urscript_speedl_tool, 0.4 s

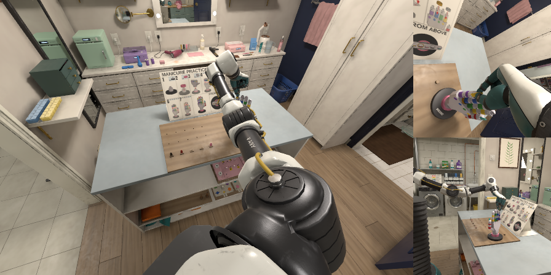R 177 443 741, 25 96 -14, 51 -1 86, 0, tips 17 40 124, 17 52 125, 7 45 63, -10 43 56, -22 42 51. Base. Head -48 46. Camera 677, 1 73 68, 100 -1 0

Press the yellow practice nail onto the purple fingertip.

speedl(in_tool([-0.001, -0.004, 0.005, 0.01, -0.01, 0.00]), a=5)
rq_move(255)
set_thumb([0.000, 0.000, 0.000])
set_index([0.000, 0.000, 0.000])
set_middle([0.000, 0.000, 0.000])
set_ring([0.000, 0.000, 0.000])
set_little([0.000, 0.000, 0.000])
set_base([0.000, 0.000, 0.000])
set_head([0.00, 0.00])
